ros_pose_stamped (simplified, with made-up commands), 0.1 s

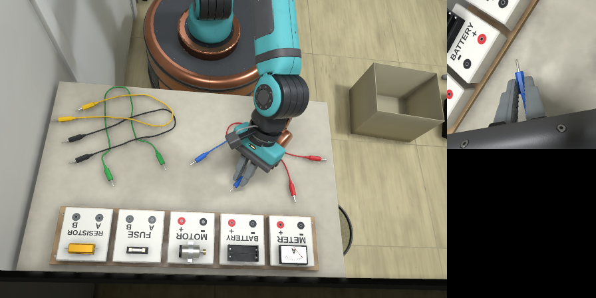R 731 331 53, 53 -1 -85, -35 -91 -21, 10. Camera 983 293 789, -38 -3 -92, -37 92 12
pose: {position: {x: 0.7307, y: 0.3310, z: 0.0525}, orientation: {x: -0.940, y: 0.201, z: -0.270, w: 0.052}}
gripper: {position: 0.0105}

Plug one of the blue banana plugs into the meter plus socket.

pose: {position: {x: 0.7310, y: 0.3560, z: 0.0840}, orientation: {x: -0.865, y: 0.385, z: -0.254, w: 0.199}}
gripper: {position: 0.0001}
